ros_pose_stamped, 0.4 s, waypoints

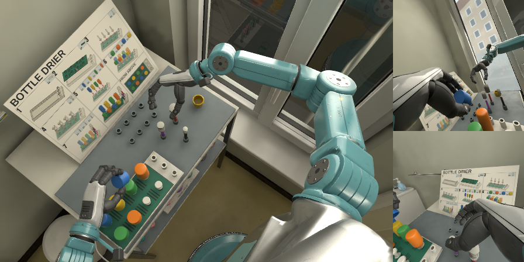R 500 -291 170, -7 72 -69, 100 4 -6, 49, tips 14 15 125, 21 79 125, 4 79 125. L 475 -61 195, 0 -71 -70, -57 58 -59, 31, tips 15 -22 125, 22 -68 125, 4 -69 125. Base. Camera 216 -3 1035, 18 -31 -93, -85 -53 1
right_pose: {position: {x: 0.5000, y: -0.2913, z: 0.1702}, orientation: {x: -0.644, y: -0.655, z: -0.255, w: 0.304}}
right_gripper: {position: 0.0488}
right_thumb: {thumb_x: 0.0144, thumb_y: 0.0150, thumb_z: 0.1248}
right_index: {index_x: 0.0209, index_y: 0.0787, index_z: 0.1254}
right_middle: {middle_x: 0.0036, middle_y: 0.0789, middle_z: 0.1253}
left_pose: {position: {x: 0.4746, y: -0.0611, z: 0.1952}, orientation: {x: 0.275, y: -0.881, z: 0.368, w: 0.114}}
left_gripper: {position: 0.0315}
left_thumb: {thumb_x: 0.0153, thumb_y: -0.0223, thumb_z: 0.1246}
left_index: {index_x: 0.0217, index_y: -0.0684, index_z: 0.1252}
left_middle: {middle_x: 0.0039, middle_y: -0.0692, middle_z: 0.1252}
base: {forward: 0.0000, left: 0.0000, turn_left: 0.000}

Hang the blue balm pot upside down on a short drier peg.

right_pose: {position: {x: 0.4759, y: -0.3963, z: 0.1336}, orientation: {x: -0.636, y: -0.749, z: -0.120, w: 0.143}}
right_gripper: {position: 0.0492}
right_thumb: {thumb_x: 0.0145, thumb_y: 0.0147, thumb_z: 0.1248}
right_index: {index_x: 0.0208, index_y: 0.0789, index_z: 0.1254}
right_middle: {middle_x: 0.0036, middle_y: 0.0790, middle_z: 0.1252}
left_pose: {position: {x: 0.4264, y: -0.0673, z: 0.1539}, orientation: {x: 0.321, y: -0.930, z: 0.169, w: 0.053}}
left_gripper: {position: 0.0165}
left_thumb: {thumb_x: 0.0154, thumb_y: -0.0294, thumb_z: 0.1234}
left_index: {index_x: 0.0214, index_y: -0.0645, index_z: 0.1243}
left_middle: {middle_x: 0.0042, middle_y: -0.0663, middle_z: 0.1250}
